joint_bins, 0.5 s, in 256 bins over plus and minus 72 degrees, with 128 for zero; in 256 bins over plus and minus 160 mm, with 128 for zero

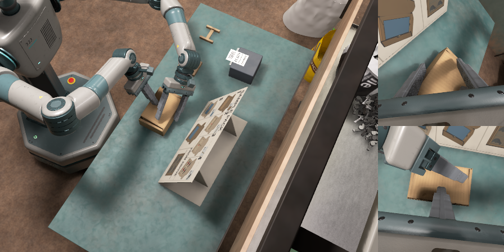R joints 110 15 -108 109 -101 76 101, 625 -10 89, 42 -5 -91, -10 -100 0, 0. L joints 86 24 -89 75 -58 59 -3, 696 -41 60, -8 -70 -71, -66 -50 57, 80. Torso joints 568. Base. Camera 1051 -663 1539, -16 38 -91, 92 39 1

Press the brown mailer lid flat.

127 128 126 129 126 127 130 3 132 127 130 124 131 134 128 160 128 128 128 128
